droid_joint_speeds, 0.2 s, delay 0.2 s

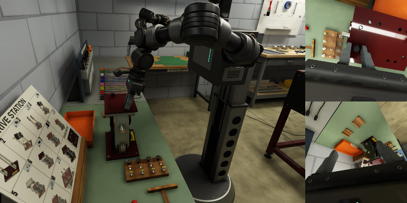R joints 119 70 -99 125 -70 19 95, 454 -333 1123, 25 40 -88, -85 53 0, 100. L joints 112 30 -115 106 -66 -3 -16, 582 225 1026, 30 0 -95, -1 -100 0, 25. Torso joints 764. Camera 667 950 1394, -24 -87 -43, -97 24 4

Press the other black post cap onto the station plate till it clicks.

[0.01, 0.00, 0.00, 0.01, 0.00, 0.00, 0.01, 0.09, 0.02, -0.24, -0.09, -0.62, -0.23, 0.74, -0.41, 0.77, -0.001]
